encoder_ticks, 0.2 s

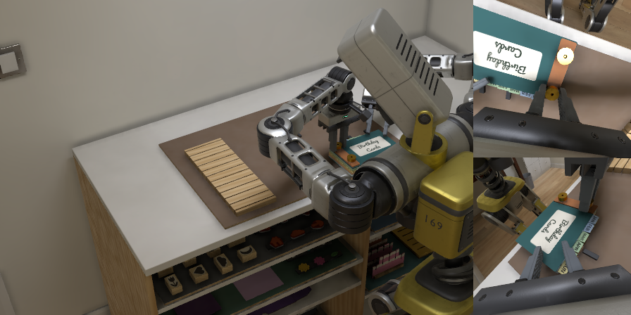R joints 88 67 -98 91 -40 91 -103, 363 -255 55, -42 67 -61, 85 53 0, 37. L joints 91 -8 -86 76 90 -94 76, 391 -120 59, 0 0 -100, 15 99 0, 24. Torso joints 307. Base. Camera -652 1076 1172, 63 -50 -59, -65 -76 -5
3049,2815,933,3083,1597,3078,877,37,3082,1960,1072,2917,3072,974,2910,24,307,0,0,2048

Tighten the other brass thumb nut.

3047,2815,931,3084,1592,3074,878,37,3078,1957,1075,2912,3066,972,2714,16,306,0,0,2048
